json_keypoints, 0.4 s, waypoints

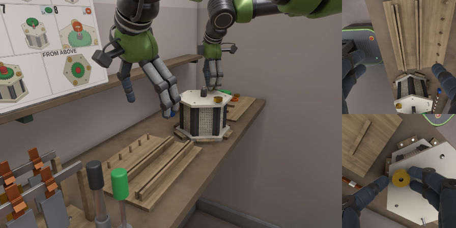R 531 14 143, -3 2 -100, -73 68 4, 29, tips 0 -24 145, 12 22 147, -12 23 146. L 475 402 202, -3 -21 -98, 99 -14 0, 99, tips 0 59 146, 12 -58 147, -12 -57 147. Base. Camera 175 740 351, 55 -75 -36, -81 -58 -3
{"right": {"points": [534.4, 11.4, 262.6, 548.8, -2.6, 141.7, 513.0, 31.1, 143.6], "thumb": [0.0, -23.7, 145.2], "index": [11.5, 22.3, 146.7], "middle": [-11.5, 22.9, 146.2]}, "left": {"points": [478.4, 427.4, 319.3, 533.6, 393.7, 202.0, 415.7, 410.8, 202.1], "thumb": [0.0, 58.7, 145.7], "index": [11.5, -57.6, 146.6], "middle": [-11.5, -57.5, 146.9]}, "base": [0.0, 0.0, 0.000]}

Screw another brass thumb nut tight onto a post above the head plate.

{"right": {"points": [534.6, 17.0, 262.2, 555.3, 21.2, 141.6, 507.1, 11.3, 143.0], "thumb": [0.0, -23.3, 145.3], "index": [11.5, 21.8, 146.6], "middle": [-11.5, 23.0, 146.1]}, "left": {"points": [478.4, 427.4, 319.2, 534.0, 393.8, 201.9, 415.6, 410.9, 201.9], "thumb": [0.0, 58.9, 145.7], "index": [11.5, -58.0, 146.5], "middle": [-11.5, -57.7, 146.8]}, "base": [0.1, 0.0, 0.000]}
